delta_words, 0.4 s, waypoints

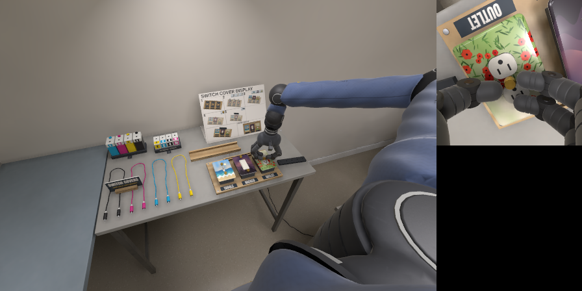R 240 717 665, -1 100 0, -98 -1 18, 13, tips 0 -19 158, 15 17 160, -15 16 160. Base. Head -32 43. Camera 1638, 0 69 73, 100 0 0

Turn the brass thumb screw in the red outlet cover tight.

R left 7 near 1 tipaway 1 ccw 45t500500500i500500500m500500500 B500500500
